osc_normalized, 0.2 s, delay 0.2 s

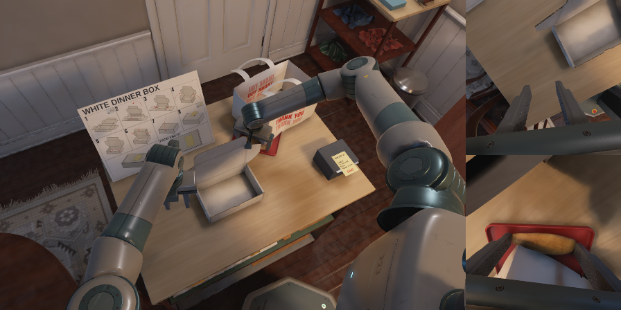R 475 -564 20, 0 -25 -97, 100 0 0, 118. L 581 -149 207, 0 0 -100, -89 -47 0, 46. Base. Camera 329 134 1106, 16 -48 -86, -93 -37 4

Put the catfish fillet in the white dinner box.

[0.002, 0.008, 0.005, -0.003, 0.002, -0.014, -0.75, 0.000, 0.000, 0.000, 0.000, 0.000, 0.000, 0.28, 0.000, 0.000, 0.000]
